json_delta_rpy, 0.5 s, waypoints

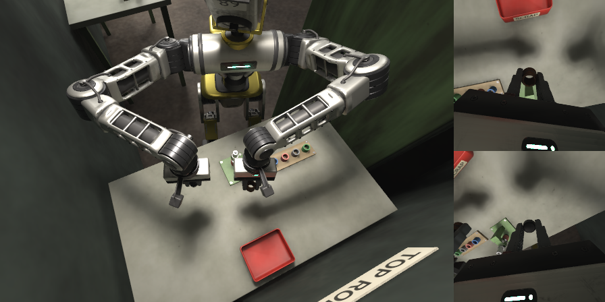R 460 -164 194, 1 0 -100, 0 -100 0, 24. L 476 9 162, 20 -2 -98, -7 -100 0, 27. Base. Camera 645 -80 793, -42 3 -91, 8 100 0

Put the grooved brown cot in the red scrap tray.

{"right": {"position": {"x": 0.0, "y": -0.1, "z": 0.0}, "grip": 0.00}, "left": {"position": {"x": 184.3, "y": 48.8, "z": -67.6}, "rotation": {"roll": -1.0, "pitch": -17.2, "yaw": -4.9}, "grip": 0.00}, "base": {"forward": 0.1, "left": 0.0, "turn_left": 0.0}}
